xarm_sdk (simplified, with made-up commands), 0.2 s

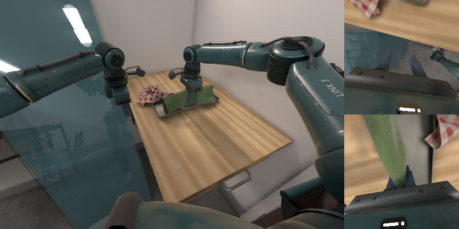R 598 -248 872, 0 -1 -100, 99 15 0, 17. L 554 41 915, 13 2 -99, -98 -14 -13, 49. Base. Head -16 42. Camera 110 -23 1250, 72 -20 -67, -27 -96 0
right.set_servo_cartesian([597.7, -247.7, 872.3, -179.8, 0.4, 98.6])
right.set_gripper_position(135)
left.set_servo_cartesian([554.0, 41.1, 915.2, -172.5, 0.1, -81.7])
left.set_gripper_position(380)
base.move(0.0, 0.0, 0.0)
head.move(-15.9, 41.9)

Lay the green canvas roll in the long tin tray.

right.set_servo_cartesian([603.8, -246.2, 872.0, -179.8, 0.5, 98.7])
right.set_gripper_position(112)
